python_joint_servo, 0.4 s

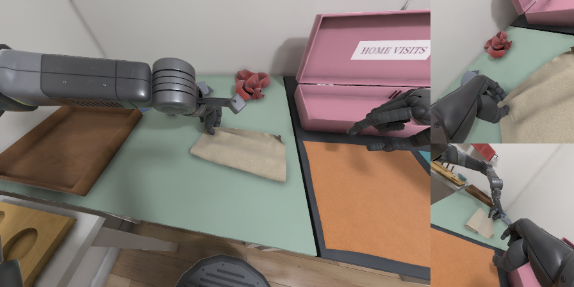R joints 100 78 -65 108 143 -58 -54, 497 -230 872, 13 48 -87, 22 84 50, 25, tips 15 19 124, 15 75 125, 6 43 74, -10 40 66, -22 39 59. L joints 140 38 -111 117 72 -66 77, 559 103 794, 0 0 -100, -99 14 0, 15, tips 15 -34 124, 21 -62 125, 4 -65 125, -12 -59 122, -28 -61 109. Torso joints 74. Base. Head 12 32. Camera 261 17 1116, 59 17 -79, 19 -98 -7
right.servo_j([1.752, 1.364, -1.138, 1.881, 2.492, -1.019, -0.949])
right.gripper.move(0.025)
right.move_thumb(0.015, 0.019, 0.124)
right.move_index(0.015, 0.075, 0.125)
right.move_middle(0.006, 0.043, 0.074)
right.move_ring(-0.010, 0.040, 0.066)
right.move_little(-0.022, 0.039, 0.059)
left.servo_j([2.442, 0.669, -1.939, 2.048, 1.260, -1.144, 1.344])
left.gripper.move(0.015)
left.move_thumb(0.015, -0.034, 0.124)
left.move_index(0.021, -0.062, 0.125)
left.move_middle(0.004, -0.065, 0.125)
left.move_ring(-0.012, -0.059, 0.122)
left.move_little(-0.028, -0.061, 0.109)
torso.move(0.074)
base.move(0.000, 0.000, 0.000)
head.move(0.202, 0.550)

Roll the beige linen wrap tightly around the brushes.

right.servo_j([1.753, 1.365, -1.138, 1.882, 2.493, -1.019, -0.949])
right.move_little(-0.021, 0.039, 0.059)
left.servo_j([2.468, 0.666, -1.914, 2.047, 1.303, -1.170, 1.329])
left.gripper.move(0.049)
left.move_thumb(0.015, -0.011, 0.124)
left.move_index(0.021, -0.083, 0.126)
left.move_middle(0.004, -0.083, 0.125)
left.move_ring(-0.012, -0.080, 0.123)
left.move_little(-0.029, -0.082, 0.111)
